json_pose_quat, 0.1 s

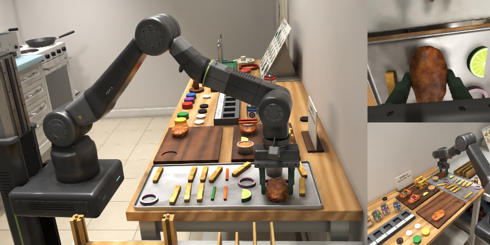R 703 -152 20, 0 0 -100, -100 -2 0, 58. Base. Camera 698 -1141 580, -21 92 -34, 98 19 -9
{"arm": {"position": [0.703, -0.152, 0.020], "rotation": [0.001, 0.715, -0.699, 0.000], "gripper": 0.058}, "base": [0.000, 0.000, 0.000]}

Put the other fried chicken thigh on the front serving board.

{"arm": {"position": [0.703, -0.152, 0.022], "rotation": [0.000, 0.715, -0.699, 0.000], "gripper": 0.056}}
